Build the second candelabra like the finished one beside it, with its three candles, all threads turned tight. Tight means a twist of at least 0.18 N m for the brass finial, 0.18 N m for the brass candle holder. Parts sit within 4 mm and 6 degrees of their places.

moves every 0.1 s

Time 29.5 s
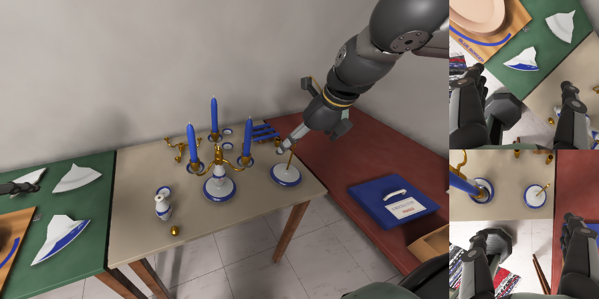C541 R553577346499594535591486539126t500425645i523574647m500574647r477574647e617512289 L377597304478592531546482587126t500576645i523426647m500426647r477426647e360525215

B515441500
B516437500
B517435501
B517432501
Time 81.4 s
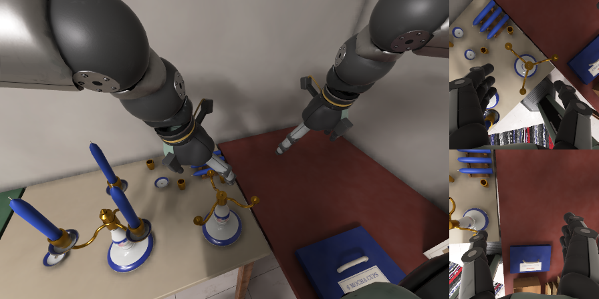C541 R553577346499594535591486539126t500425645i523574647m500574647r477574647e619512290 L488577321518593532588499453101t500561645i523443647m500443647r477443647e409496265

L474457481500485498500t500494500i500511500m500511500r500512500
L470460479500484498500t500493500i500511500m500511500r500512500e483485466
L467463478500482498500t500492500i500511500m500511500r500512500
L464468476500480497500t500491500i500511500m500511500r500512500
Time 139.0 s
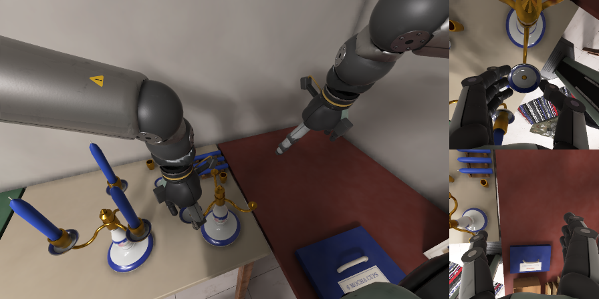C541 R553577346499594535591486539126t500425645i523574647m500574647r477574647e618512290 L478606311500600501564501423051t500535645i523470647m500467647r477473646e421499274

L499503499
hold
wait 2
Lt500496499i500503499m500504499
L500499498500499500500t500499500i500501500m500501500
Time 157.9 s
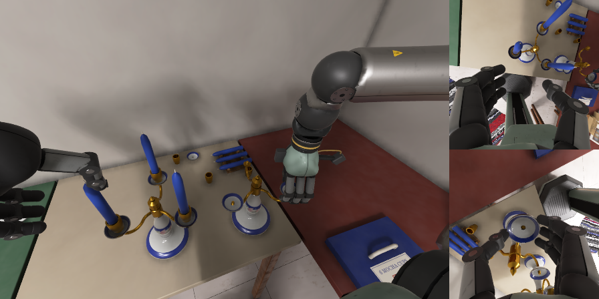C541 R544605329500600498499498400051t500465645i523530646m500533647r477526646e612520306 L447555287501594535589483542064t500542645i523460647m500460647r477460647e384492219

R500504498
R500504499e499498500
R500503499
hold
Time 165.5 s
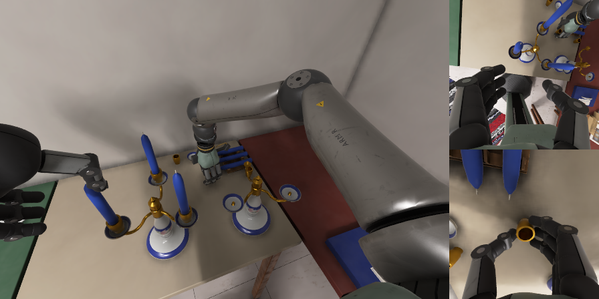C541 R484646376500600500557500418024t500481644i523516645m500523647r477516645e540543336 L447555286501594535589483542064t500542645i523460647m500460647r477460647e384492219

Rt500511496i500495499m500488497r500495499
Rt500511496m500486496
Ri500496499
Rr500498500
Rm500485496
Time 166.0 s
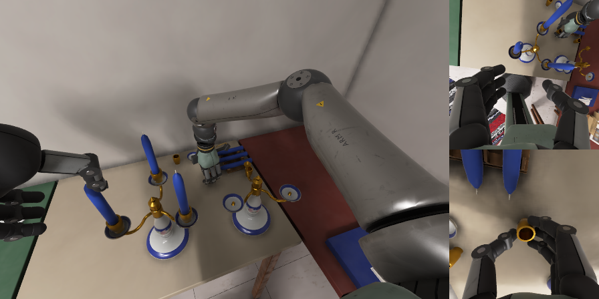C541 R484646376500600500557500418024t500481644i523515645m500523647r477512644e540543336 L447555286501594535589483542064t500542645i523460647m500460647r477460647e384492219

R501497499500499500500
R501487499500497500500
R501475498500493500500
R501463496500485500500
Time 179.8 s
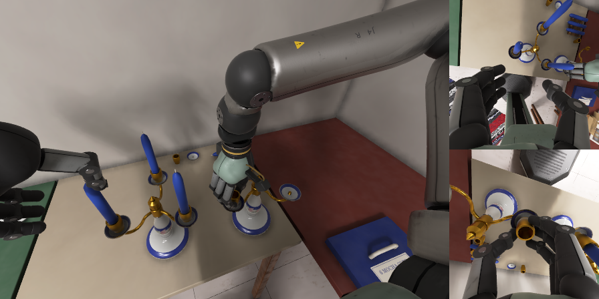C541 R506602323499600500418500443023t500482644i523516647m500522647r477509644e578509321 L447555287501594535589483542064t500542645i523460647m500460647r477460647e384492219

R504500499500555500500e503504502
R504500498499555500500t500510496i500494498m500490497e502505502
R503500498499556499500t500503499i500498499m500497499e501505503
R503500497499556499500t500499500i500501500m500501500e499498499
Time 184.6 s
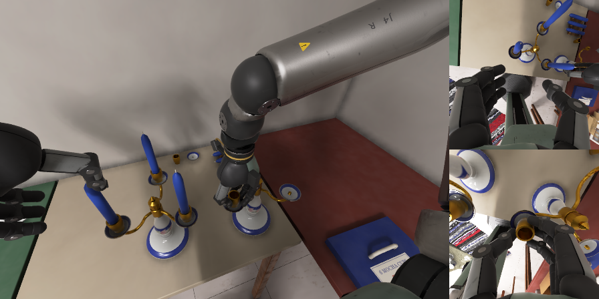C541 R507603319499600500584500555025t500481645i523514646m500523647r477510645e577500315 L447555287501594535589483542064t500542645i523460647m500460647r477460647e384492219

R497500499499556499500t500514494
R497499500499556500500i500494498
R498500501500554500500e498504504
R499500501500556500500
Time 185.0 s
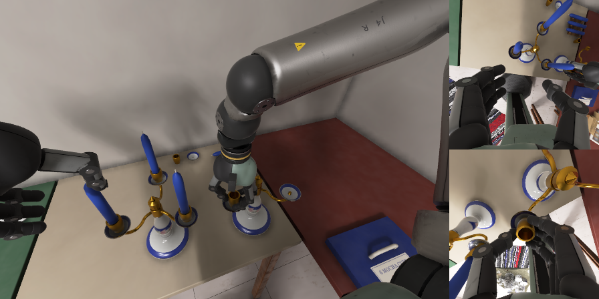C541 R506602320500600501597500476024t500481644i523514646m500523647r477509644e575501316 L447555287501594535589483542064t500542645i523460647m500460647r477460647e384492219

R499499501499556500500
R499500502499556500500e499505504
R500500502500556500500
R500499502500555500500t500513495m500487496
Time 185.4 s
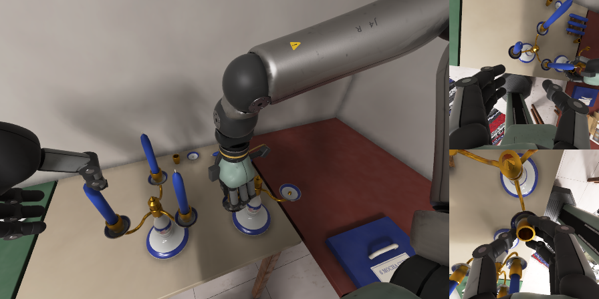C541 R505602321500600501547500412024t500481644i523514646m500523647r477509644e575503318 L447555287501594535589483542064t500542645i523460647m500460647r477460647e384492219

R501500502499556500500e500505504
R501500502499555500500
R502499501500555499500
R502499501500554499500e502505503
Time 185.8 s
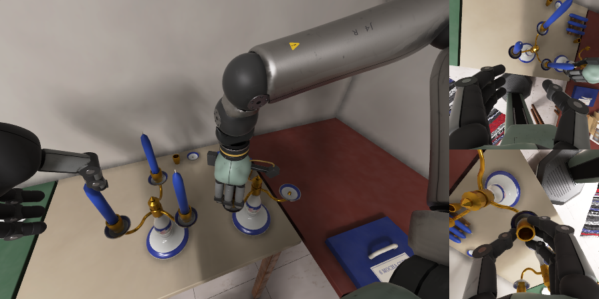C541 R506603322501600500467500406024t500481644i523514646m500523647r477509644e576506320 L447555287501594535589483542064t500542645i523460647m500460647r477460647e384492219

R503500501500555500500t500511496i500495498r500501500
R503500500500555500500t500512495e504505502
R503500500500556500500t500513495i500494498r500500499
R503499499500555499500r500499500
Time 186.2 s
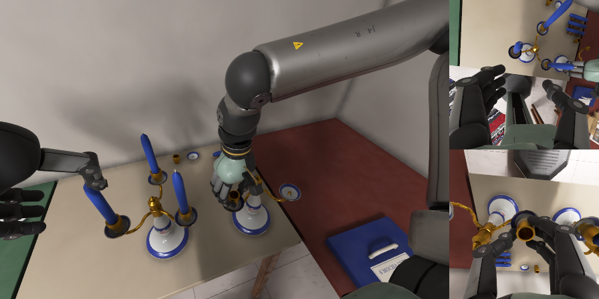C541 R507602323500600500408500461024t500481644i523515646m500523647r477509644e578508320 L447554287501594535589483542064t500542645i523460647m500460647r477460647e384492219

R503499499499555499500t500510496i500495498m500490497e502503502
R503500498499556500500t500503499i500498499m500496499r500500501
R503500498500555500500t500499500i500501500m500501500r500501500
R502499497500555499500r500502500e502503502
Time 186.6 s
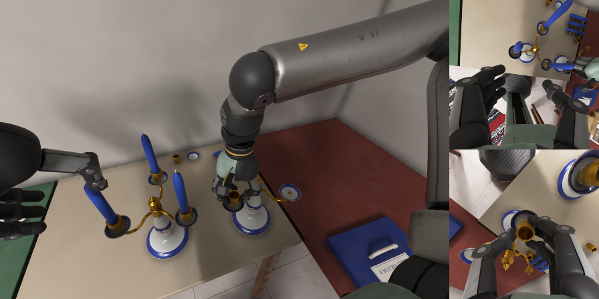C541 R508603322500600500409500540026t500480645i523515646m500524647r477509644e580510322 L447555287501594535589483542064t500542645i523460647m500460647r477460647e384492219

R502500497500552499500t500499500i500501500m500501500r500502500
R501500498500532500500i500501500m500501500r500502500
R501499499500508500500t500497500i500504500m500503500r500504500
R500499500500479500500t500493500i500510500m500506500r500510501
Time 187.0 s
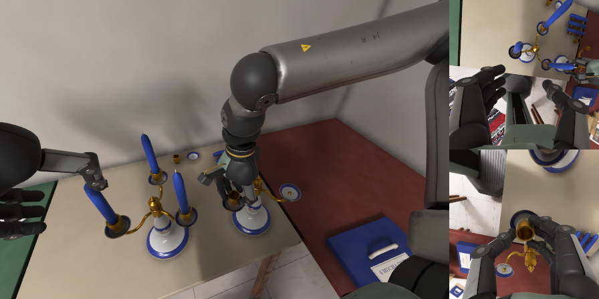C541 R508603321500600500437500578030t500478645i523517646m500526647r477511644e580511322 L447555287501594535589483542064t500542645i523460647m500460647r477460647e384492219

R499499501500456500500t500491500i500513500r500514502e497495498
R499500501501446501500t500494500i500510500m500502499r500512502
R498499501501444501500t500497500i500504500m500499499r500508501e497494498
R498499500501444500500m500498499
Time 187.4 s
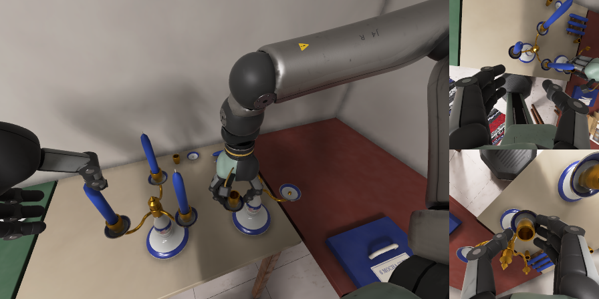C541 R508603322500600500401500516040t500471645i523528647m500529647r477524646e579509321 L447555287501594535589483542064t500542645i523460647m500460647r477460647e384492219

R497499500501445500500i500499500m500498500r500503500
R497500499500446500500e496495498
R498500499500445500500
R498499498501444501500
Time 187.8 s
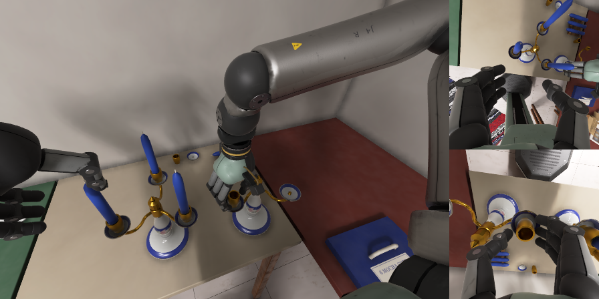C541 R507603322501600500420501440039t500471645i523528647m500528647r477527646e577507320 L447555287501594535589483542064t500542645i523460647m500460647r477460647e384492219

R498499497501444501500e497494497
R498499497501445501500
R498499497500445500500
R499499496500445500500e496494497
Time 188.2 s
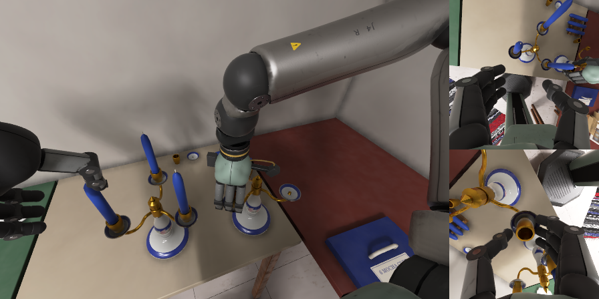C541 R505603322500600500492500400039t500471645i523527647m500527647r477527646e576505319 L447555287501594535589483542064t500542645i523460647m500460647r477460647e384492219

R500499496501445500500e497493496
R501499496501444501500e498494496
R502500496500445501500e499495496
R502499496501446501500
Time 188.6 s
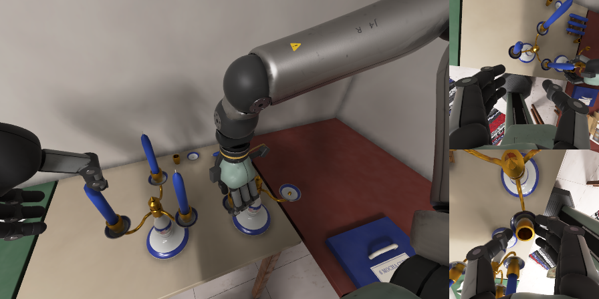C541 R506603320500600500568500426039t500471645i523527647m500527647r477527646e575502317 L447555287501594535589483542064t500542645i523460647m500460647r477460647e384492219

R502499497501444500500
R502499497501445500500e499496497
R502500498500445500500
R503499498500445501500e501495496
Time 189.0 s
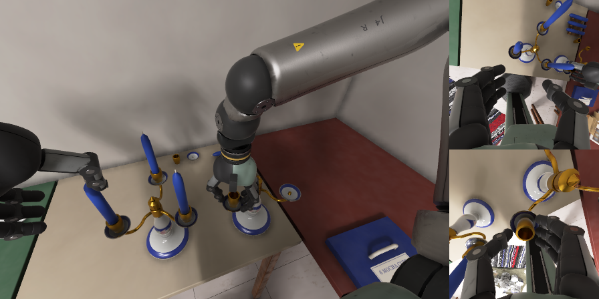C541 R506603319500600500600500500039t500471645i523527647m500527647r477527646e575501316 L447555287501594535589483542064t500542645i523460647m500460647r477460647e384492219

R504499499501445501500
R504499499501445501500
R503500500501445500500e500496496
R503500501501445500500
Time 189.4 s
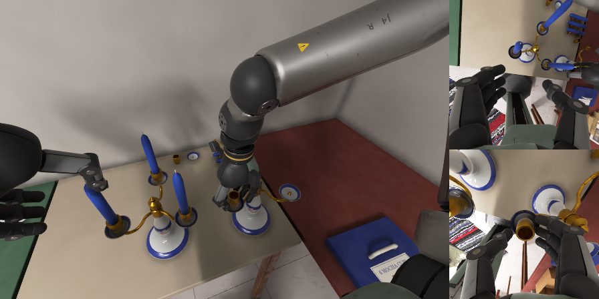C541 R508603320500600500567500574039t500471645i523527647m500527647r477527646e576499314 L447555287501594535589483542064t500542645i523460647m500460647r477460647e384492219

R502499501501445500500t500502500i500498500m500498500r500499500e499495496
R502499501500444500500t500505500i500495500m500495500r500496500
R502499501500449500500m500495500
R501499501500468500500t500505500i500495500m500495500r500496500e499497497
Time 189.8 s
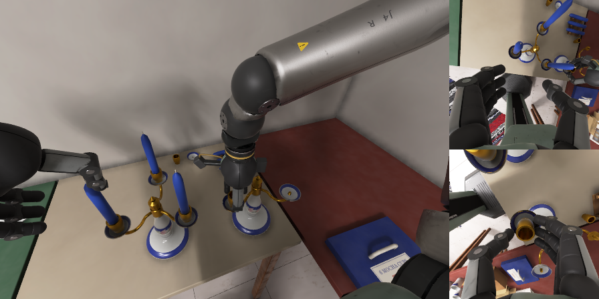C541 R508603320500600500494500600032t500474645i523524647m500524647r477524646e576497313 L447555287501594535589483542064t500542645i523460647m500460647r477460647e384492219

Rt500505500i500495500m500499500r500496500
R500500499500498500500t500505500i500495500r500496500
Rt500505500i500495500m500501500r500496500
Rt500501500i500495500r500496500
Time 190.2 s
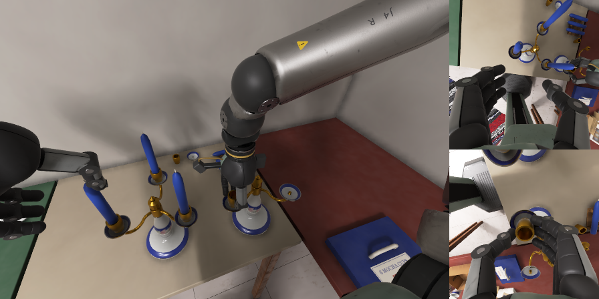C541 R508602321500600500483500598028t500479645i523519647m500524647r477520646e575496312 L447554287501594535589483542064t500542645i523460647m500460647r477460647e384492219

R501499499t500499500i500495500r500496500
Ri500495500r500496501
R500499498500512500500i500501500r500496501
R500500497500532500500i500501500r500495500
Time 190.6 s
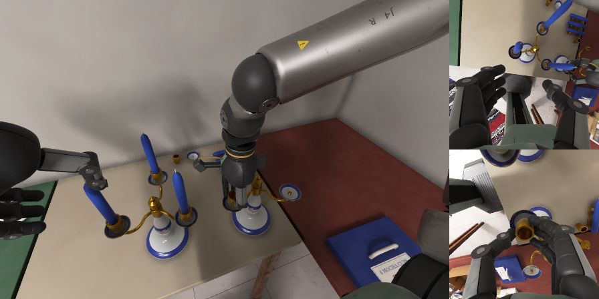C541 R508602321500600500490500599029t500478645i523516647m500524647r477516647e576496312 L447554287501594535589483542064t500542645i523460647m500460647r477460647e384492219

R500500497500546500500r500494500e501504504
R499500497499550500500r500494500
R498499497499552500500r500494500e499504504
R498499498499551500500r500494500
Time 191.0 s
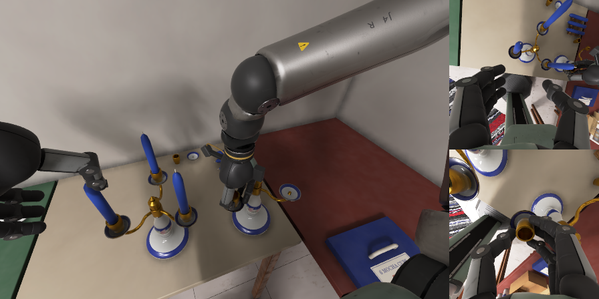C541 R508603320500600500558500581029t500478645i523517647m500524647r477510647e576498314 L447555287501594535589483542064t500542645i523460647m500460647r477460647e384492219

R498499498500552500500t500504499i500497499m500497499r500498499
R498500499500553500500t500513495i500492497m500492498r500494497e498504504
R498500499499551500500t500522490i500487495m500487496r500491494
R497499500499552500500t500526488i500486495m500485496r500489494
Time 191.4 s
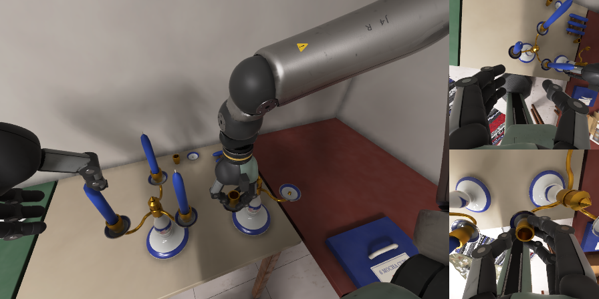C541 R507603319499600500599501517024t500481644i523514646m500523646r477503644e576500315 L447555287501594535589483542064t500542645i523460647m500460647r477460647e384492219

R498499501499551500500m500485495e498504504
R499499501499551500500t500523489i500486495m500484495
R500499501499552500500
R500499501499553500500m500483494r500499500e500504503
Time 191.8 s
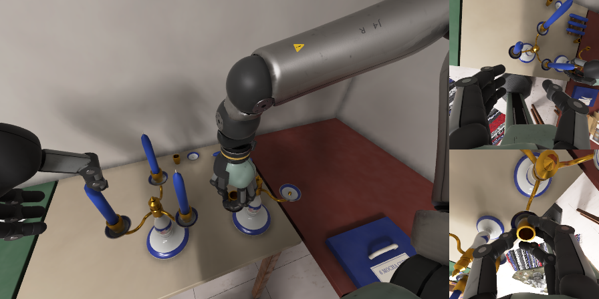C541 R506603320499600500583501444023t500483644i523515646m500523647r477495640e576503317 L447555287501594535589483542064t500542645i523460647m500460647r477460647e384492219

R501499501499553500500
R501499501500551500500
R501499501500546500500e500504503
R501499501499537500500
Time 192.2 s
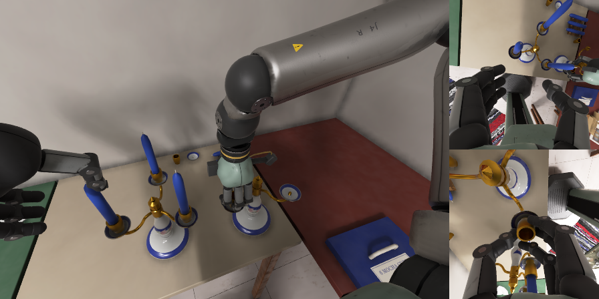C541 R505603321499600501522501403023t500483644i523515646m500523647r477495640e576504318 L447555286501594535589483542064t500542645i523460647m500460647r477460647e384492219

R501499500499530500500
R501499500500529500500
R501499500500529500500e501501500
R501499500500528500500
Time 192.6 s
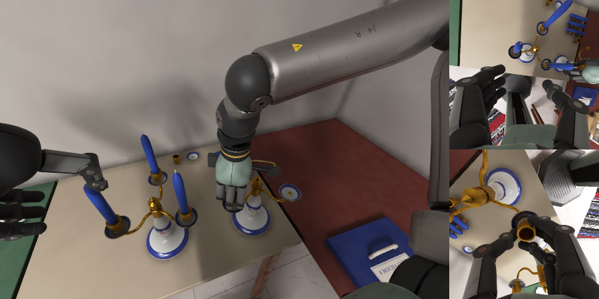C541 R506603322499600500478500402023t500483644i523515646m500523647r477495640e577506319 L447555286501594535589483542064t500542645i523460647m500460647r477460647e384492219

R501499500500528500500
R502499500500529500500
R502499500500528500500
R501499500500529500500e500501501
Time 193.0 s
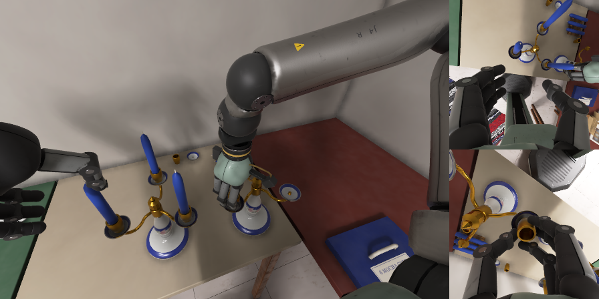C541 R506603322499600501439500420023t500483643i523515646m500524647r477495640e578507320 L447555287501594535589483542064t500542645i523460647m500460647r477460647e384492219

R501499499500528500500
R501499499500529500500
R500499499500498500500
hold
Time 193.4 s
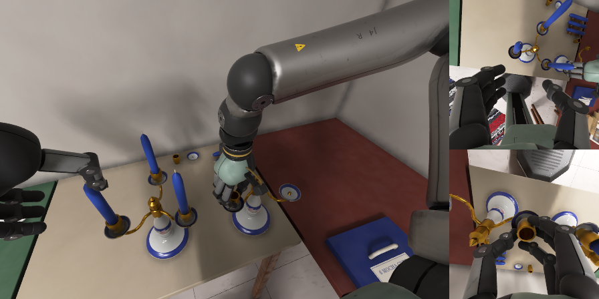C541 R507603322499600501422500437023t500483643i523515646m500524647r477495640e578508320 L447555287501594535589483542064t500542645i523460647m500460647r477460647e384492219

hold
Rt500521490i500484493m500482494
hold
hold
R500499499500507500500
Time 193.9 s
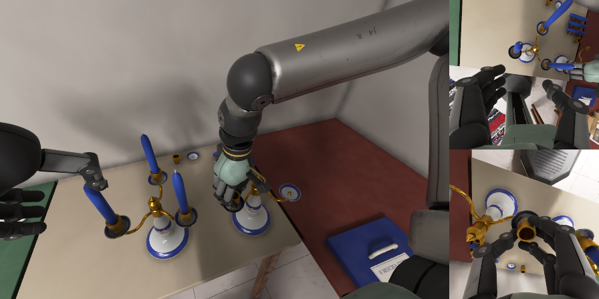C541 R507603323499600501425500434023t500483644i523515646m500523647r477495640e578508320 L447555287501594535589483542064t500542645i523460647m500460647r477460647e384492219

R501499499500517500500e499499500
R501499499500523500500
R501499499500523500500
R501499499500516500500
